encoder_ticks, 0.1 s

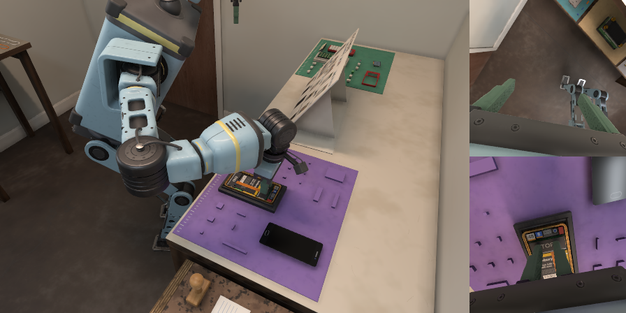R joints 112 81 -81 112 -89 91 -122, 424 -440 40, -5 3 -100, -46 -89 0, 20. L joints 48 103 6 123 113 -102 35, 345 429 208, 0 0 -100, 0 -100 0, 110. Torso joints 332. Base. Camera 332 -1022 689, 0 74 -68, 100 0 0
3320,2975,1126,3326,1034,3084,663,20,2596,3216,2122,3451,3335,892,2443,110,332,0,0,2048

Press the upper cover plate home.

3306,2987,1120,3351,1003,3052,676,20,2595,3217,2122,3452,3336,892,2443,110,332,0,0,2048
